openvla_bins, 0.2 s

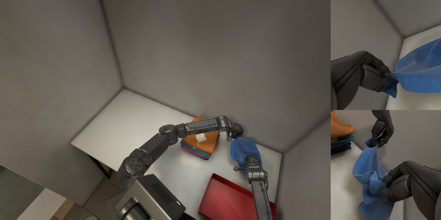R 442 291 959, 9 49 87, 44 -80 40, 3, tips 15 34 103, 18 49 105, 4 49 105, -11 45 103, -23 46 92. L 429 157 1064, 17 58 79, -96 28 0, 0, tips 15 -36 102, 18 -49 106, 4 -48 105, -10 -44 102, -23 -45 92. Base. Camera 1069, -1 -62 -78

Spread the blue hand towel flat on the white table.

131 123 107 140 129 121 1 128 129 128 128 128 128 128 128 128 128 127 128 128 127 128 124 119 111 130 136 121 2 128 128 128 128 128 128 128 128 128 128 128 128 128 128 128 128 128 128
